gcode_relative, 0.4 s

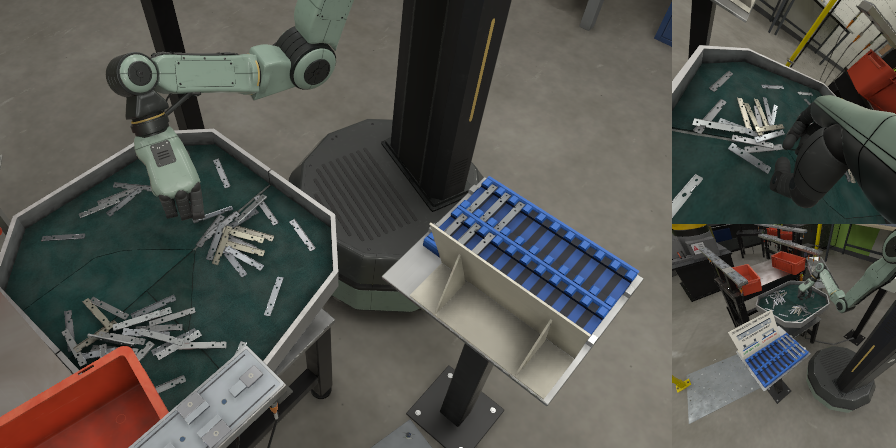R 543 154 56, -1 1 -100, 5 100 1, 6, tips 22 39 129, 24 74 131, 8 53 90, -13 48 79. Base. Camera 620 923 1010, -26 -52 -81, -89 45 -1

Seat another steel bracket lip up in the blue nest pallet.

G91 G1 X8.0 Y-4.8 Z-3.5 A0.0 B0.0 C0.0 S5.9
